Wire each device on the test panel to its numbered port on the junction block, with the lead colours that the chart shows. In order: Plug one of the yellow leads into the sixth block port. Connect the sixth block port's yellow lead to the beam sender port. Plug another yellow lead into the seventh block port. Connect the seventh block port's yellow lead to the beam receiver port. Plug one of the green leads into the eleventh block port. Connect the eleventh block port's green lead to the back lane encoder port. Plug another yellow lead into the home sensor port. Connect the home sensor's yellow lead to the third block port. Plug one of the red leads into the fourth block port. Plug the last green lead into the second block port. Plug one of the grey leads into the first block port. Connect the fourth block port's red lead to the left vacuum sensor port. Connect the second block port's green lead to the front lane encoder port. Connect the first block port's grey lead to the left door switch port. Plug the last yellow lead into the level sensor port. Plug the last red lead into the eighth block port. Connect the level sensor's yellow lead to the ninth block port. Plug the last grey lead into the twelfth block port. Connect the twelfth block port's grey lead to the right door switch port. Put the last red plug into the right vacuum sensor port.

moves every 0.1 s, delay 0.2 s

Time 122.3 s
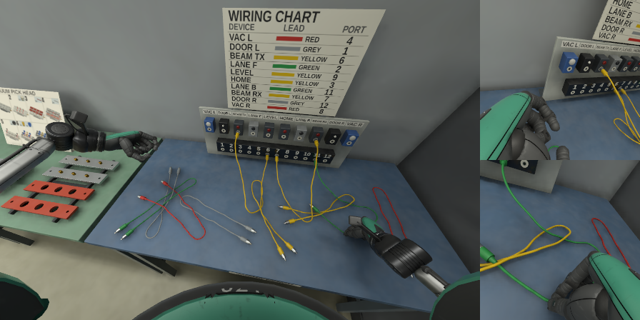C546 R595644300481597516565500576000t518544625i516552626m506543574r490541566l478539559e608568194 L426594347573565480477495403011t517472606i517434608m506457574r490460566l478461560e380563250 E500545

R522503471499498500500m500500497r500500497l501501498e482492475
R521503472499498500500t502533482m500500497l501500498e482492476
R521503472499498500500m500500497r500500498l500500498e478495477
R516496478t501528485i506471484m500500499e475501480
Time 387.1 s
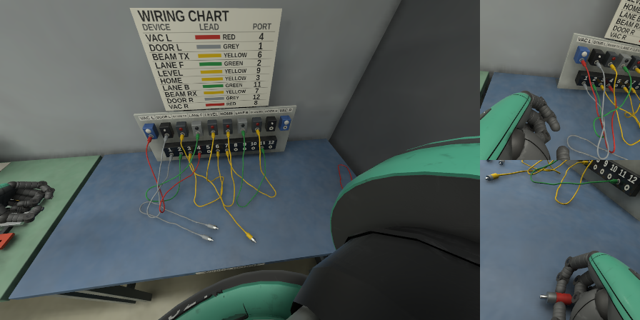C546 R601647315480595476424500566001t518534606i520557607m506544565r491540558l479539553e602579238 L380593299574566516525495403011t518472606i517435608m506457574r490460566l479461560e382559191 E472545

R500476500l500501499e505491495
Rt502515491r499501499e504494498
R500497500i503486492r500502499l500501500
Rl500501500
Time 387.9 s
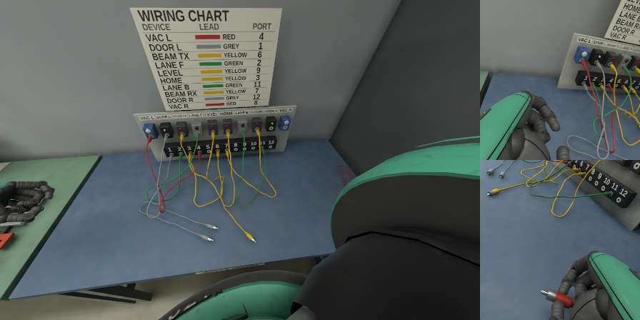C546 R601637315480595476424500566002t519534606i519557607m506545562r490543556l478542551e604576236 L380593299574566516525495403011t518472606i517435608m506457574r490460566l479461560e383559191 E472545

R464510515493510507500t502517490
R460511516492512507500
R460511516493512508500
R460511515493512509500
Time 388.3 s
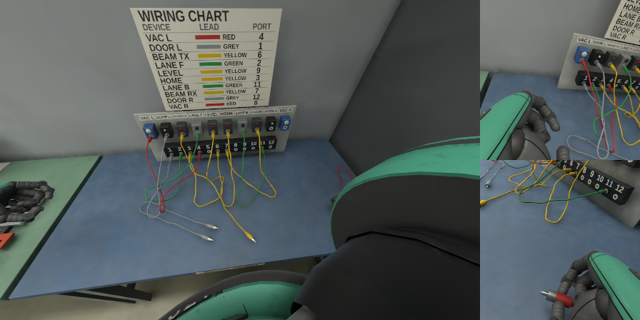C546 R588640320468590471434500575002t519534606i519557607m506545562r490543556l478542551e602581239 L380593299574566516525495403011t518472606i517435608m506457574r490460566l479461560e383559191 E472545

R465512513494511508500
R473514510496508506500
R484512506498505503500
R493506503
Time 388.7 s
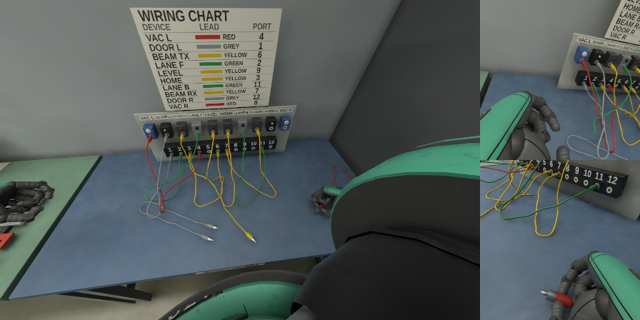C546 R573645325454583469445500584002t519534606i519557607m506545562r490543556l478542551e597586241 L380593299574566516525495403011t518472606i517435608m506457574r490460566l479461560e383559191 E472545

R494495502500502500500
R487483503499504499500
R476475507497507498500
R464474510495511497500
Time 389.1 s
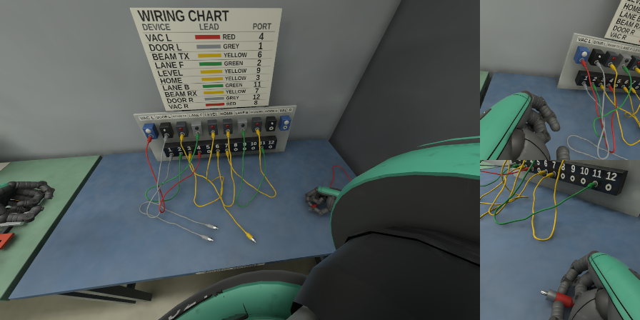C546 R568644326452583470449501586002t519534606i519557607m506545562r490543556l478542551e596587240 L380593299574566516525495403011t518472606i517435608m506457574r490460566l479461560e382559191 E472545

R455476513493513496500
R452476513492514497500
R453476514493515497500
R455477513493515497500
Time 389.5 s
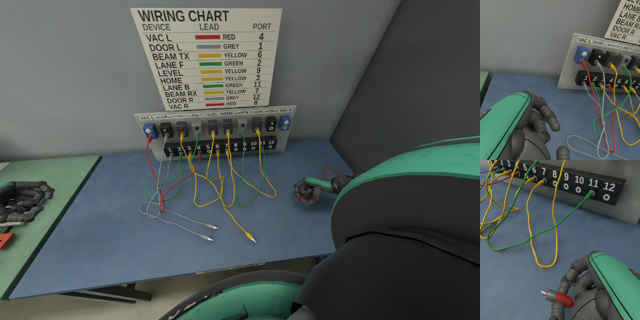C546 R551633331451582471464512593002t519534606i519557607m506545562r490543556l478542551e596587240 L380593299574566516525495403011t518472606i517435608m506457574r490460566l479461560e383559191 E472545

R456480512492516498500
R458483510492517499500
R462488508492519499500
R465492507492521499500
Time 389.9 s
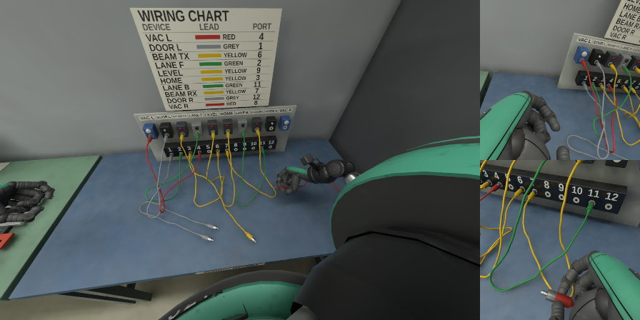C546 R532625336447581473486523596002t519534606i519557607m506545562r490543556l478542551e594590247 L380593299574566516525495403011t518472606i517435608m506457574r490460566l479461560e383559191 E472545

R468496505492523500500
R470499504492524500500
R472501502492525501500
R472502501492526501500
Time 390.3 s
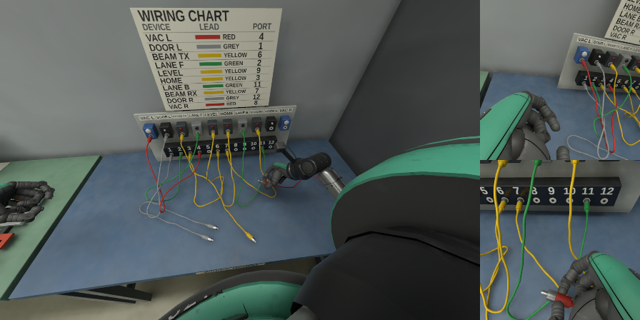C546 R518622338440578482517534593002t519534606i519557607m506545562r490543556l478542551e585597252 L380593299574566516525495403011t518472606i517435608m506457574r490460566l479461560e383559191 E472545

R473503502492526502500
R474503505493525503500
R477503510493525503500e473509512
R479504515494526503500e478506519
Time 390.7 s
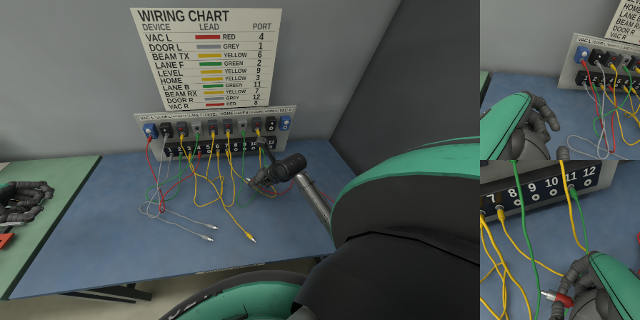C546 R507623340433574497547545576002t519534606i519557607m506545562r490543556l478542551e570604253 L380593299574566516525495403011t518472606i517435608m506457574r490460566l479461560e383559191 E472545

R483504521495526503500e482504524
R486505526496526504500e484502529
R489504532497525504500e483500530
R491505534497524504500t501518490i503483490e483499531
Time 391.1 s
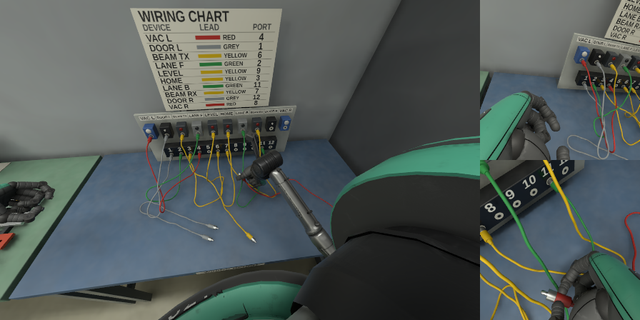C546 R499625349432571516568554550002t519534606i519557607m506545562r490543556l478542551e562606263 L380593299574566516525495403011t518472606i517435608m506457574r490460566l479461560e383559191 E472545

R492506534498522503500e483497530
R493508532499519502500e488495530
R494508531500515501500e489494527
R496509530500512501500e486494523
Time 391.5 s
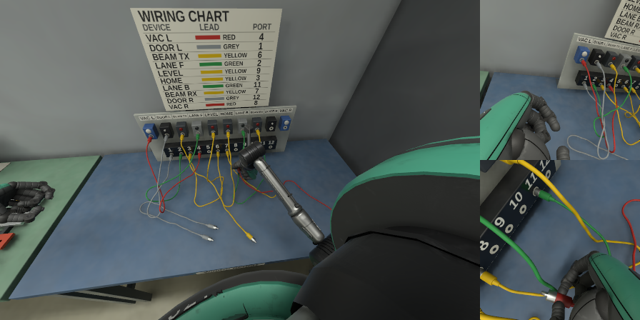C546 R495628364436569535577559525001t518534606i519556608m506545562r490543556l478542551e555605275 L380593299574566516525495403011t518472606i517435608m506457574r490460566l479461560e383559191 E472545

R496509529500510500500e483495519
R496510528500510500500e483493520
R497508522500507500500e490493517
R499503511500504500500e497496510
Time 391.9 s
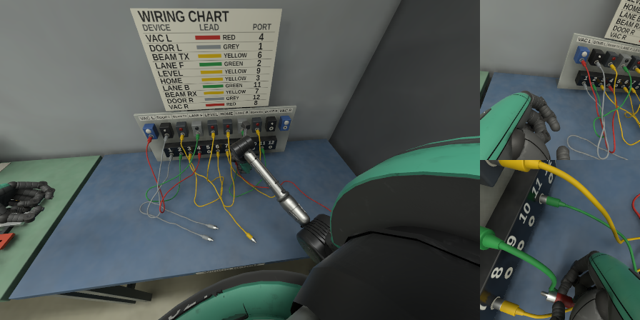C546 R494632377442569544580559512001t518534606i519556608m506545562r490543556l478542551e549602284 L380593299574566516525495403011t518472606i517435608m506457574r490460566l479461560e383559191 E472545

hold
R500500499
hold
R500500503499501500500
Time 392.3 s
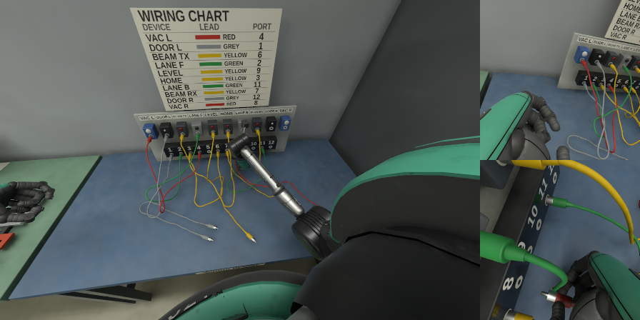C546 R493633380444569546580559509001t518534606i519556608m506545562r490543556l478542551e548601287 L380593299574566516525495403011t518472606i517435608m506457574r490460566l479461560e383559191 E472545

R500499509496503501500
R499498514495504501500
R499498514495504501500e492490517
R500499512497503501500e497491515
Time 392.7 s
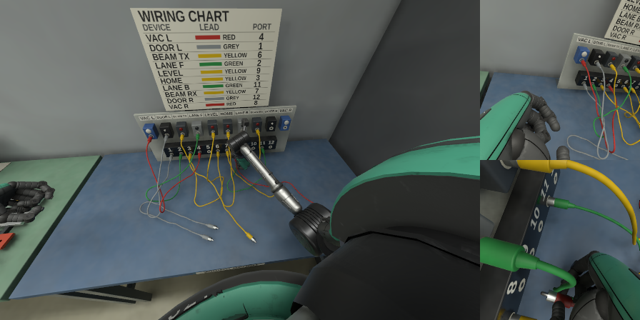C546 R493633383445570545580560504001t518534606i519556607m506545562r490543556l478542551e545599290 L380593299574566516525495403011t518472606i517435608m506457574r490460566l479461560e383559191 E472545

R501499509498502501500
R500499506
R499499506500500500500
R499500506
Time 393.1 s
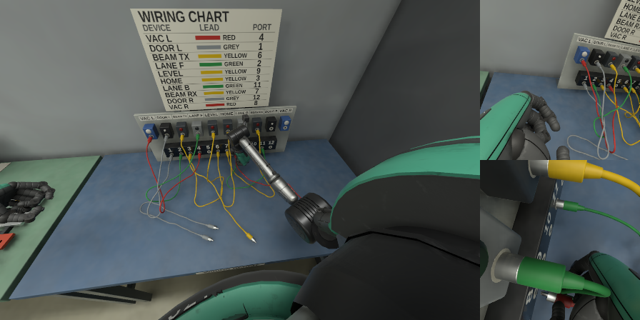C546 R493633387445571545579561500001t518534606i519556607m506545562r490543556l478542551e544597295 L379593299574566516525495403011t518472606i517435608m506457574r490460566l479461560e383559191 E472545

R499500505
R499499504
R500499503
hold
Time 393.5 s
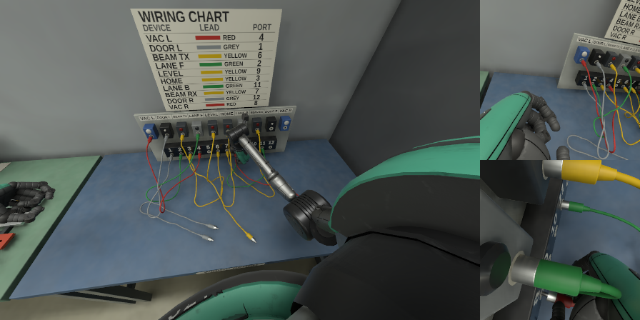C546 R493633389446571545579561500001t517534606i519556608m506545562r490543556l478542551e543596296 L380593299574566516525495403011t518472606i517435608m506457574r490460566l479461560e383559191 E472545

hold
hold
hold
R501498504
R501496506
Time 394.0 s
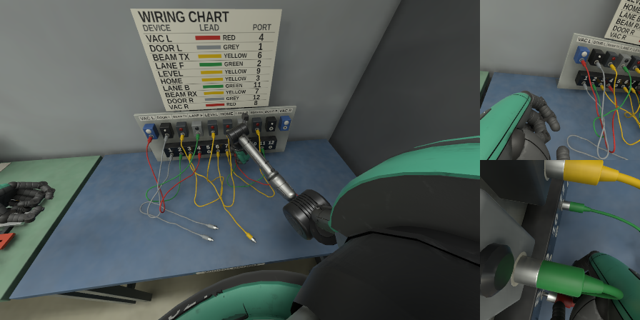C546 R493633389446571545579561500001t517534606i519556608m506545562r490543556l478542551e543596296 L380593299574566516525495403011t518472606i517435608m506457574r490460566l479461560e383559191 E472545

R501495508
R500495510
R499495511
R498496512
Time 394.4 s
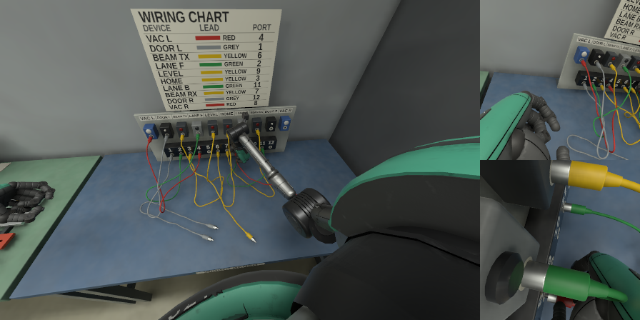C546 R493632390446571544579561500001t516535606i519557608m506545562r490543556l478542551e543595298 L380593299574566516525495403011t518472606i517435608m506457574r490460566l479461560e383559192 E472545

R498497510
hold
R500497503
R500498500
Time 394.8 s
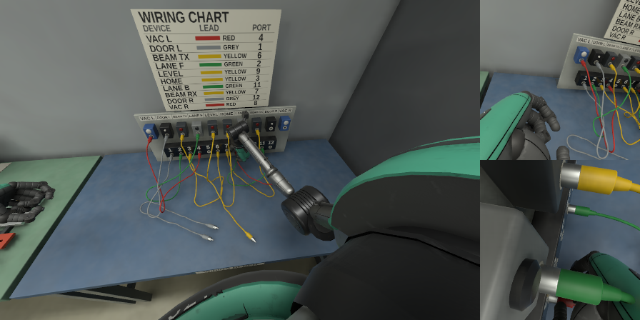C546 R493632392446571545579561500001t515535606i518557608m506545562r490543556l478542551e542595299 L379593299574566516525495403011t518472606i517435608m506457574r490460566l479461560e382559192 E472545

R500499499
hold
hold
Ri504482489
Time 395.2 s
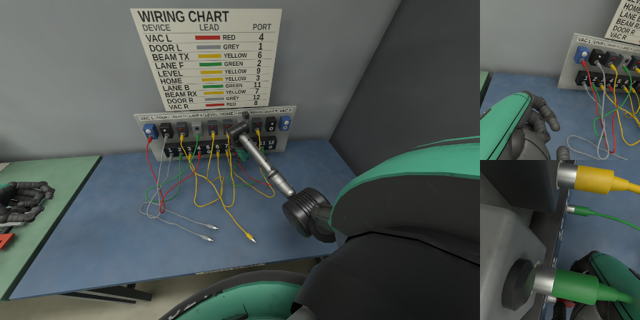C546 R493632391446571545579561500001t516534606i519557608m506545562r490543556l478542551e543595297 L380593299574566516525495403011t518472606i517435608m506457574r490460566l479461560e383559191 E472545

Rt503513493i503488492m500500503r500499502l500499501
Rt502503498i501500498m500499506r500499503l501499503
Rt501495500i499508500m500499510r500498508l501497506
Rt501493500i499509500r500499505l501498507
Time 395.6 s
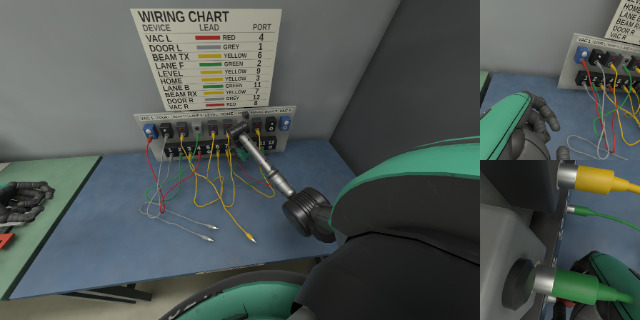C546 R493632391445571545579561500002t517534606i518558607m506544565r490542558l478541552e543595297 L380593299574566516525495403011t518472606i517435608m506457574r490460566l479461560e383559191 E472545

Rt501493501i499508500m500500505
Rt500495501i499506501r500500502l500500502
Rm500500503l500500501
Rt500499500m500500502r500499503
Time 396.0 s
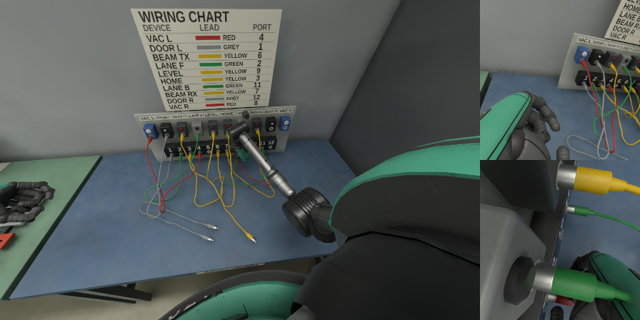C546 R493631391445571545579561500013t518527607i518566606m506543573r490541563l479539559e543595297 L380593299574566516525495403011t518472606i517435608m506457574r490460566l479461560e383559191 E472545

Rt500505498i500497499m500501500r500499501
R501500501t500510497i501493498m500500497r500500498l501500498
R503497499t501514495i502489496
R506493494t501508497i501493498m500500497r500500497l501500497
R512487484t500502500i500499501m500500497r500500497
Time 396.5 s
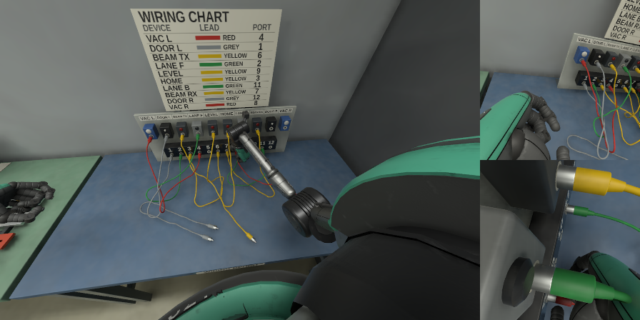C546 R494631391446571545579561500005t517533605i518562605m506543572r490540564l479539558e543595297 L380593299574566516525495403011t518472606i517435608m506457574r490460566l479461560e383559191 E472545

R517482475t500498501i500502502m500500497l501500497
R519481467500497499500i499504503m500500497r500501498l500501498e524511482
R518484464500493499500t500497502m500500501r500501500l499501500e528510480
R513491462500486498500t499496501i499503501m500500506r500500502l500500503e531508478
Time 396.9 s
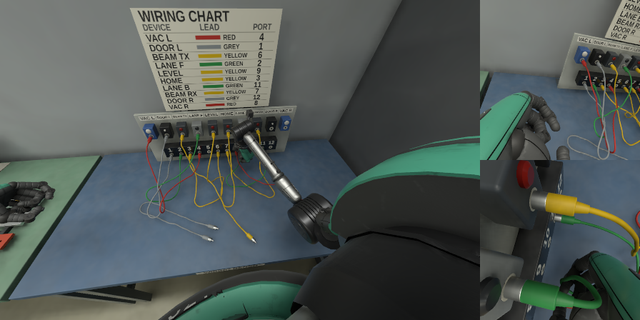C546 R499626383445571545579561500003t518535605i518561607m506543568r490540561l480539555e550599291 L380593299574566516525495403011t518472606i517435608m506457574r490460566l479461560e383559191 E472545

R509495462500479497500t500495501i500504500l500500502
R507498461501474496500t500496500i500503500m500500502r499500502l500500502
R507499461502473496500m500500502r499500502l500500502
R506500462503472497500r500500502
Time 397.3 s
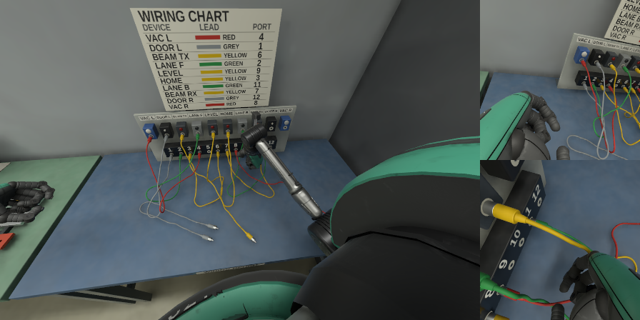C546 R504622367439573533579558519010t517529606i518565608m506543573r491541562l479539557e563601282 L380593299574566516525495403011t518472606i517435608m506457574r490460566l479461560e383559191 E472545

R505499464503472498500r500500502l500500502e539492479
R504498469505473500500r500500502e538488480
R503497474507475502500e536487479
R503496481509476504500
